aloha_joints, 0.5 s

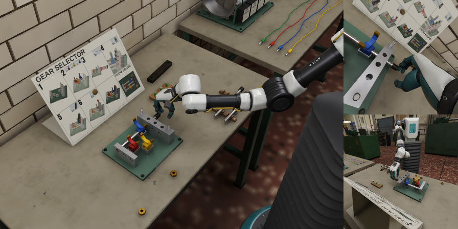R joints 34 4 59 -24 -67 48, 603 -334 908, -1 0 -100, 70 -71 -1, 28, tips 15 25 125, 24 68 125, 7 68 125, -10 40 66, -21 39 59. Torso joints 458. Base. Camera 708 677 1954, -9 -69 -72, -99 12 1
[0.590, 0.062, 1.027, -0.419, -1.167, 0.841, 0.29, 0.015, 0.025, 0.125, 0.024, 0.068, 0.125, 0.007, 0.068, 0.125, -0.010, 0.040, 0.066, -0.021, 0.039, 0.059, 0.458, 0.000, 0.000, 0.000]

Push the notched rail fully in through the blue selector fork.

[0.656, 0.024, 0.911, -0.469, -1.128, 0.884, 0.29, 0.015, 0.025, 0.125, 0.023, 0.069, 0.125, 0.007, 0.069, 0.125, -0.010, 0.040, 0.065, -0.021, 0.039, 0.059, 0.458, 0.000, 0.000, 0.000]
